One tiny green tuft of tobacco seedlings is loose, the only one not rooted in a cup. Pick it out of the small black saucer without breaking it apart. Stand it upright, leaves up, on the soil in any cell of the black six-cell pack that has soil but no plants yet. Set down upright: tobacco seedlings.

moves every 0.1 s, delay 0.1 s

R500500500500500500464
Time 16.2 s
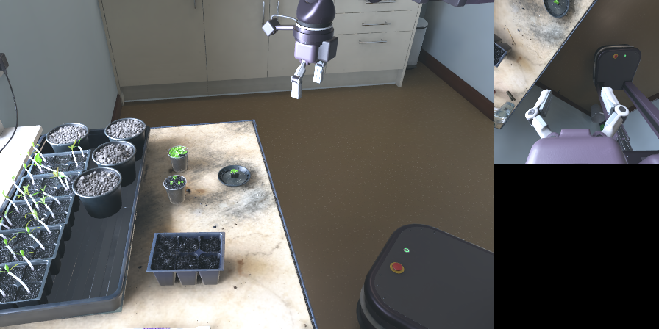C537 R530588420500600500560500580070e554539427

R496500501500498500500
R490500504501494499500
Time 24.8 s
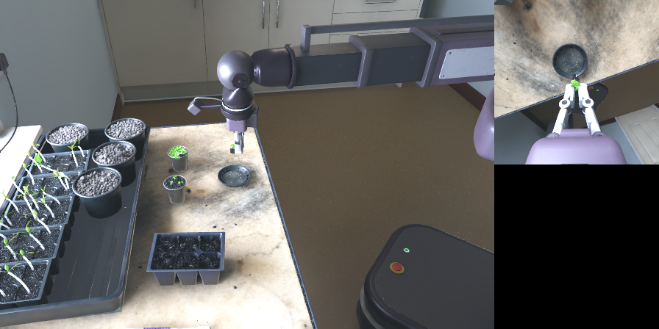C537 R497628431502599514514486598005e521580429

hold
hold
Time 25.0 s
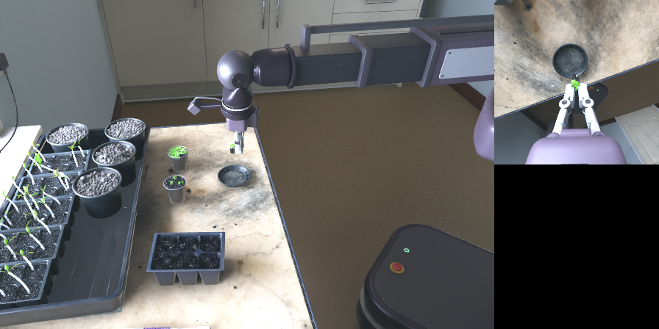C537 R497628431502599514514486598005e521580429

R497500491
R493500479500499500500
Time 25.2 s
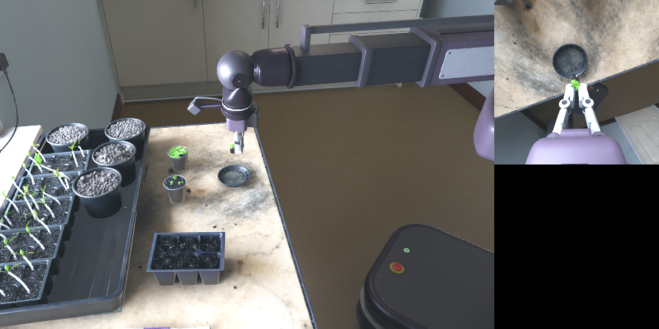C537 R497628430502599514514486598005e521580429

R488500466500497500500
R485500458500497500500
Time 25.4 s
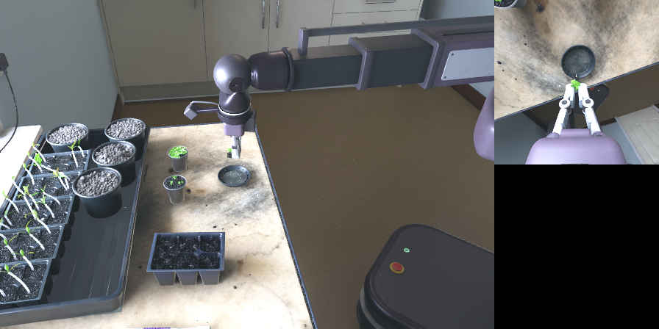C537 R494628422501599514512486598005e518580421

R484500454500497500500
R485500454499496500500
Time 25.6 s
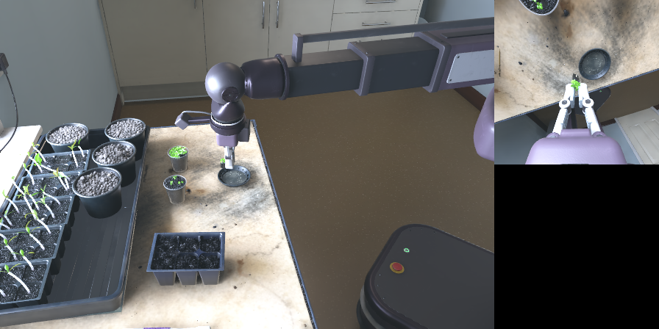C537 R491628415501599514510486598005e516580417

R485500454499496500500
R485500454500497500500
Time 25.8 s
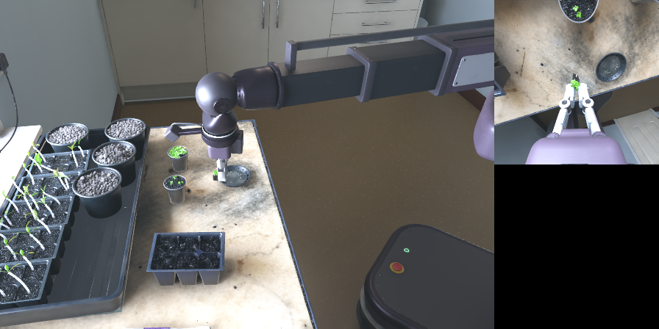C537 R488628405501599514507486599005e513580408

R484500454500497500500
R484500454500497500500
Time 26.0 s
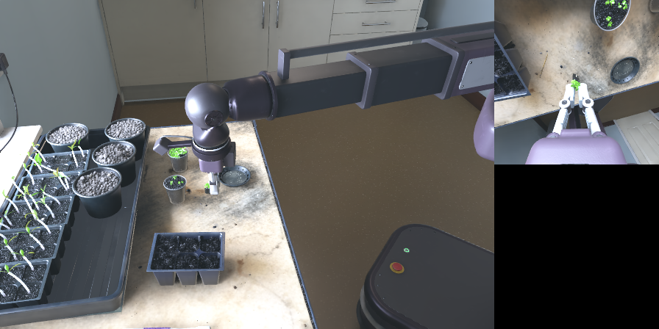C537 R485628394500599514505486599005e509580399

R485500454499497500500
R485500456499496500500
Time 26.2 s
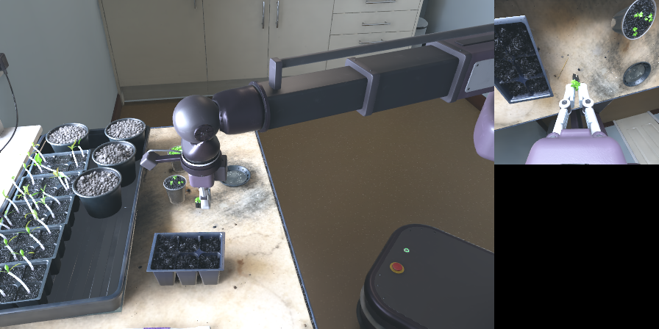C537 R481628384500599515503485599005e505580390

R488500464
R492500474500498500500
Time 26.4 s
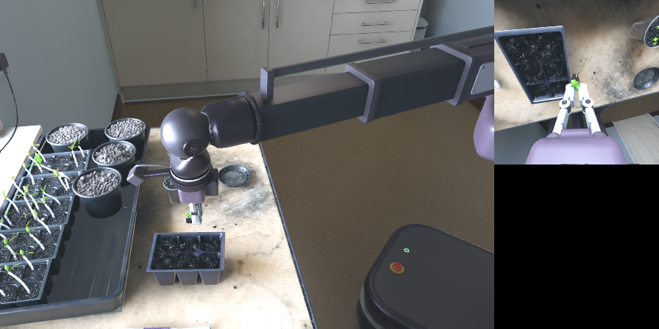C537 R478628375500599514500486599005e501580381

R496500487
R498500496
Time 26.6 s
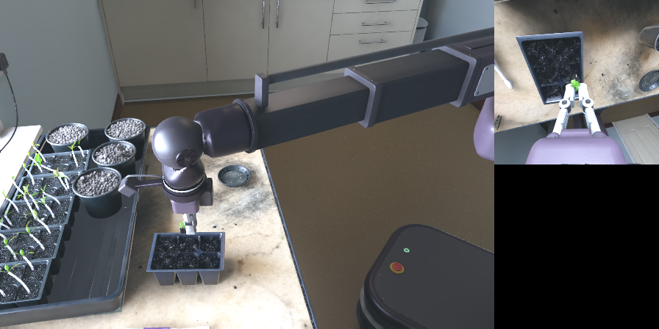C537 R476628370500599514498486599005e499580375

hold
hold
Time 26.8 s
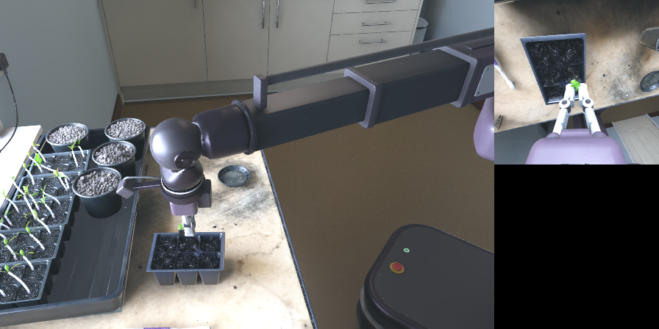C537 R476628370499599514499486599005e499580374

hold
R499500500
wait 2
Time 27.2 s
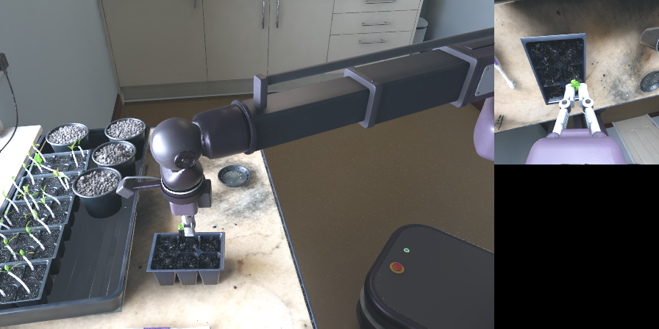C537 R476628370499599514499486599005e499580374

hold
R500502500
R500509500e500509500
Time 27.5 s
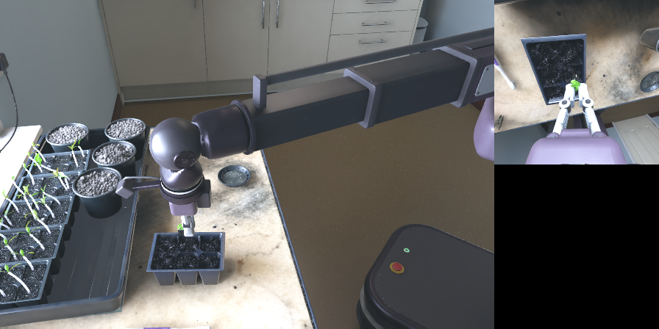C537 R476628370499599514499486599005e498580374

R500517500e500517500
R500522500e500521501
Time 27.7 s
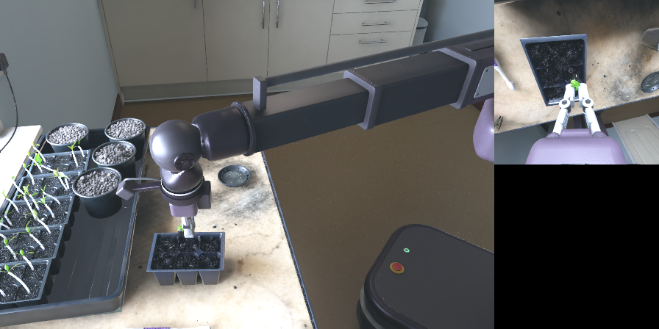C537 R476631370499599514499486599005e499584374

R500521500e500521500
R500515500e500515500
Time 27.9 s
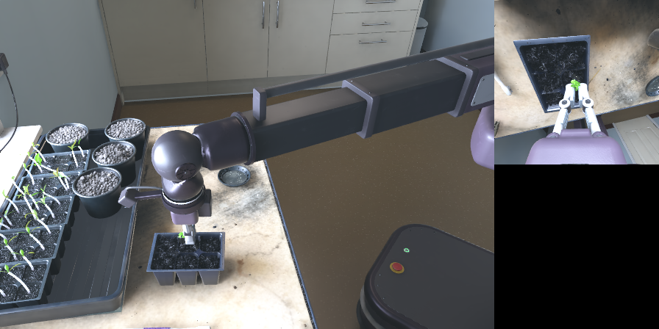C537 R476635370499599514499486599005e499586374

hold
hold
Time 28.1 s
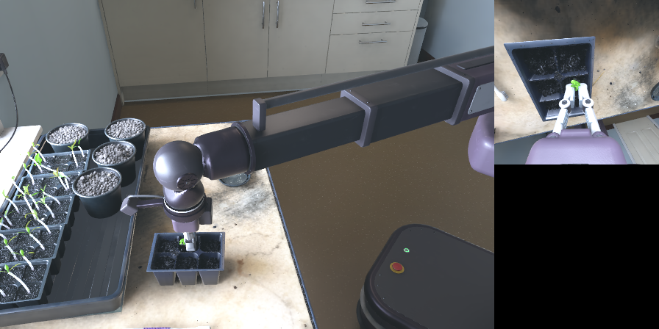C537 R476638370499599514499486599005e499590374

hold
hold
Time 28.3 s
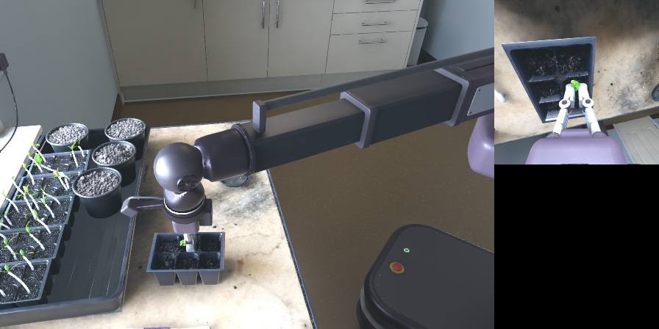C537 R476638370499599514499486599005e499590374

hold
hold
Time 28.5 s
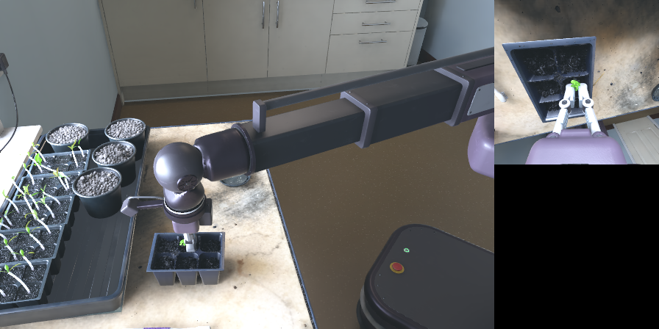C537 R476638370499599514499486599005e499590374

hold
hold
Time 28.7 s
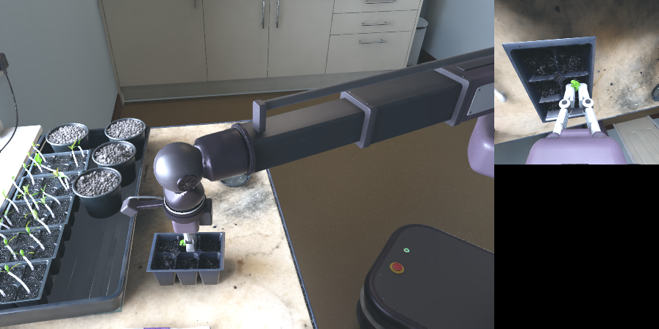C537 R476638370499599514499486599005e499590374

hold
hold
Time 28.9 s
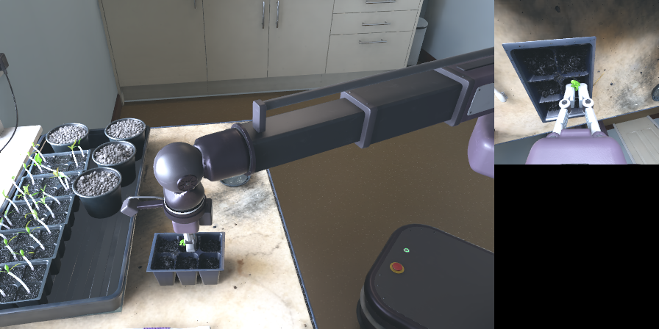C537 R476638370499599514499486599005e499590374

hold
hold
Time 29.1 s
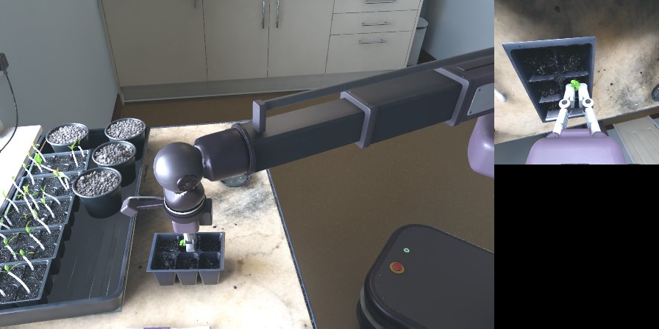C537 R476638370499599514499486599005e499590374

hold
hold
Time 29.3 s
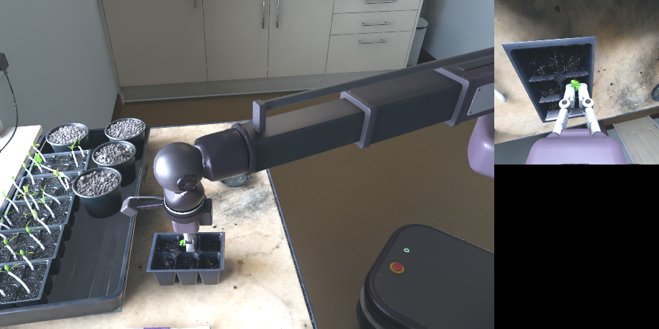C537 R476638370499599514499486599005e499590374

hold
hold
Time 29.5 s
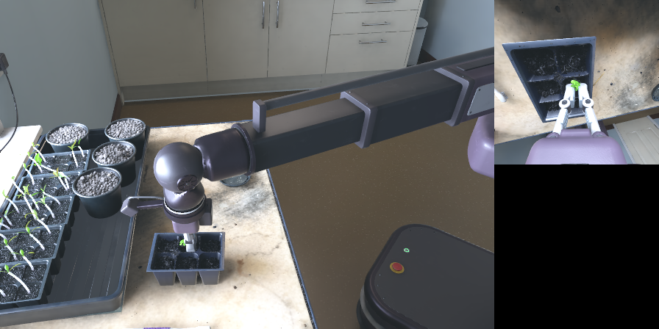C537 R476638370499599514499486599005e499590374

hold
hold
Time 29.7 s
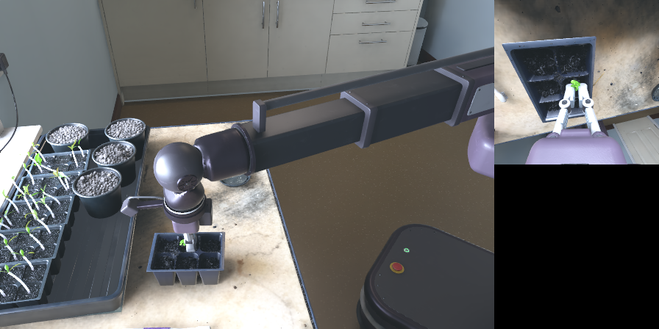C537 R476638370499599514499486599005e499590374

hold
hold
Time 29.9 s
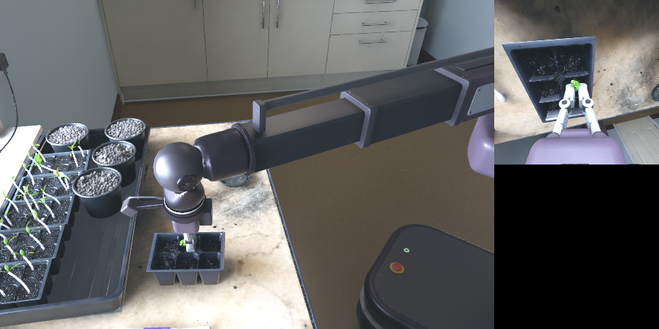C537 R476638370499599514499486599005e499590374

hold
hold
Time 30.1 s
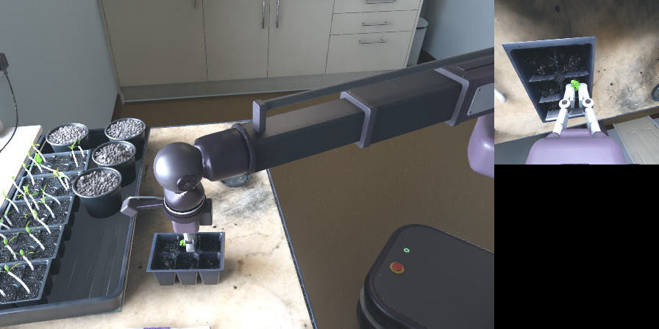C537 R476638370499599514499486599005e499590374

hold
hold
